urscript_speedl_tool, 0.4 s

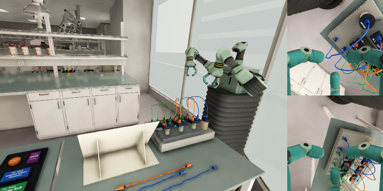R 461 258 1360, 4 97 -26, 16 -26 -95, 40, tips 0 -28 132, 24 14 133, -24 14 133. L 517 258 1026, -4 97 26, 15 26 -95, 40, tips 0 28 132, 24 -14 133, -24 -14 133. Base. Camera 658, 1 33 94, 100 -4 0

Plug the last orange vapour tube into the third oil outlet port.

speedl(in_tool([-0.001, -0.001, 0.000, 0.00, 0.00, 0.00]), a=5) # right
rq_move(183) # right
set_thumb([0.000, 0.000, 0.000]) # right
set_index([0.000, 0.000, 0.000]) # right
set_middle([0.000, 0.000, 0.000]) # right
speedl(in_tool([-0.001, -0.001, 0.000, 0.00, 0.00, 0.00]), a=5) # left
rq_move(183) # left
set_thumb([0.000, 0.000, 0.000]) # left
set_index([0.000, 0.000, 0.000]) # left
set_middle([0.000, 0.000, 0.000]) # left
set_base([0.012, 0.112, -0.294])
